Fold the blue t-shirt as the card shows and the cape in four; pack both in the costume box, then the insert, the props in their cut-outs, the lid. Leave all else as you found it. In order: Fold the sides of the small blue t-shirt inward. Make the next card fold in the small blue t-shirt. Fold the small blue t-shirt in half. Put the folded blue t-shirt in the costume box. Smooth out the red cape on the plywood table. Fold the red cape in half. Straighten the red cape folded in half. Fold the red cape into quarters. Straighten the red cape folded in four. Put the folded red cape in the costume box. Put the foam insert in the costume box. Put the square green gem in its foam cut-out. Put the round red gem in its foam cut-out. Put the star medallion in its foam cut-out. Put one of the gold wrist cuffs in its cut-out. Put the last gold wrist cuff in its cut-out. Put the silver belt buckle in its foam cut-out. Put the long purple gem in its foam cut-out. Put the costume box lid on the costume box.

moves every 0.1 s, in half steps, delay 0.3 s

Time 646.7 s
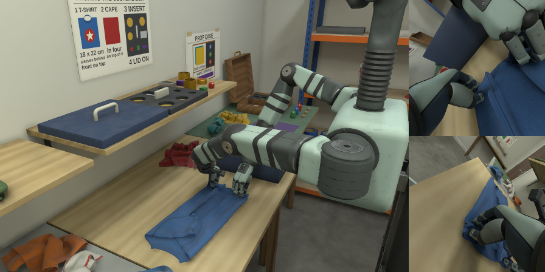C523 R537675508500600500438500422003t513534602i518549605m504551604r489547603e583567542 L509675522500600500459500409003t513465603i517450605m504450604r489453602e523591446

R501480496 L499478494
R498474492 L498472492
R496470491 L498470490
R496470489502500498500 L496468489
R493468487 L496468489500500498500
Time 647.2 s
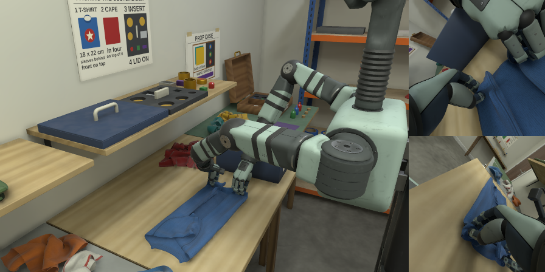C523 R536671508500600500437500422003t513534602i518549605m504551604r489547603e584563542 L509671522500600500459500409003t513465603i517450605m504450604r489453603e522585445

R491468484 L495468485
R490470482502500498500 L492468479502500500500
R487470474 L485468475504500499500
R481468467502500500500 L481468469
R476470462504500499500 L478470464502500498500
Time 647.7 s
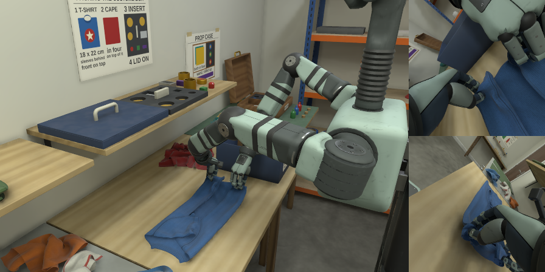C523 R534664505501600501437502422003t513534602i518549605m504551604r489547603e584557540 L507663519500600500459501409003t513465603i517450605m504450604r489453602e520579444

R476472460504500497500 L476472460504500497500
R475476456 L475474458
R472480455502500498500 L473478457502500500500
R473484457 L473482457502500500500
R473486457504500497500 L475486456504500497500
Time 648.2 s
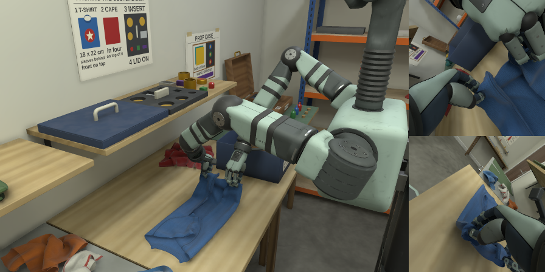C523 R528656497503600503437504422003t513534602i518549605m504551604r489547603e580551533 L501656511502600503459504409003t513465603i517450605m504450604r489453602e516569438

R472488455 L473488457504500497500
R470490453504500499500m500498500 L472492455504500499500
R470494453504500499500 L472492453504500499500
R470494451504500497500t501511496 L472492453
R470494451m500497499e471510467 L470494453504500497500
